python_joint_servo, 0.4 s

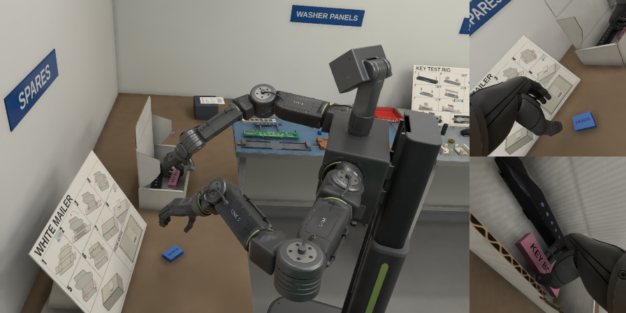R joints 94 11 -117 68 66 -63 46, 644 -87 823, -5 -44 -90, 96 24 -18, 28, tips 13 19 105, 17 62 106, 4 58 106, -10 54 102, -23 57 92. L joints 102 85 -105 133 49 -55 58, 474 296 937, 21 -2 -98, -98 7 -21, 45, tips 13 -11 104, 18 -68 105, 3 -68 106, -11 -68 102, -23 -71 91. Torso joints 640. Base. Camera 122 1147 1709, 21 -83 -51, -95 -29 8
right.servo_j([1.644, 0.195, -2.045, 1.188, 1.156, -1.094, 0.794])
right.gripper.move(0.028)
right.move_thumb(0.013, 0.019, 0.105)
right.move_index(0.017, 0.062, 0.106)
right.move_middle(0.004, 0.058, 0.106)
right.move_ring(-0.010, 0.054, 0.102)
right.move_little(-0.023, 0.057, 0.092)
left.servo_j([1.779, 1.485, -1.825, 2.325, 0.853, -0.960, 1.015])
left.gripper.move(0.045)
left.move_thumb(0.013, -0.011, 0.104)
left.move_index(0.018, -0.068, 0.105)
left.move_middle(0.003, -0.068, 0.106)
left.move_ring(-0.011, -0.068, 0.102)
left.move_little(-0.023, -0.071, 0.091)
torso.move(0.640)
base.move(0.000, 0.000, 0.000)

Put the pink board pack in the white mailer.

right.servo_j([1.631, 0.185, -2.046, 1.163, 1.154, -1.084, 0.787])
right.gripper.move(0.012)
right.move_thumb(0.013, 0.027, 0.103)
right.move_middle(0.004, 0.051, 0.103)
right.move_little(-0.023, 0.056, 0.092)
left.servo_j([1.778, 1.482, -1.825, 2.322, 0.854, -0.960, 1.014])
left.move_thumb(0.013, -0.011, 0.105)
